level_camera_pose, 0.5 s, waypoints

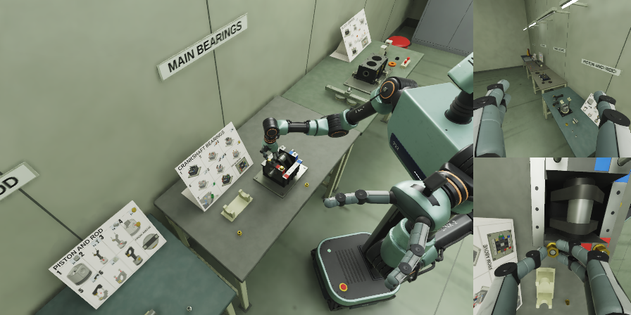R 97 1143 936, 0 100 0, 82 0 -58, 12, tips 0 -15 146, 12 14 146, -12 13 146. L 172 436 187, -90 17 -40, -40 6 92, 126, tips 0 75 145, 12 -74 147, -12 -74 147. Base. Camera 1315, -5 77 64, 100 7 0
R524786484500600500582500442012t500500500i500500500m500500500 L543609297410517460460506592126t500500500i500500500m500500500 B500500500

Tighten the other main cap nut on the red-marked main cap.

R524786484500600500499500400000t500518492i500489496m500489495
